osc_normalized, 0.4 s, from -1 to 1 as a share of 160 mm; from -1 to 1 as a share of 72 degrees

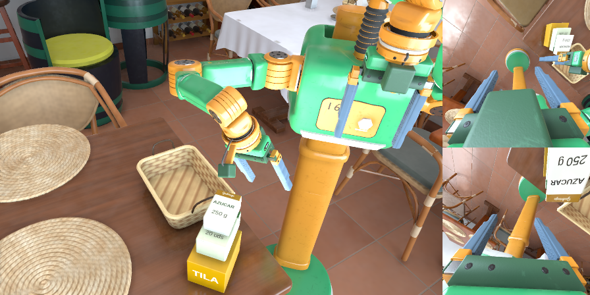R 285 -151 227, -26 39 -88, -34 -89 -30, 80. L 330 -5 413, 0 0 -100, 0 -100 0, 80. Camera 819 -141 724, -77 -17 -62, -25 97 4

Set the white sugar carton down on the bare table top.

[0.175, -0.331, 0.007, -0.189, -0.227, 0.088, -1.00, 0.000, 0.000, 0.000, 0.000, 0.000, 0.000, -1.00]
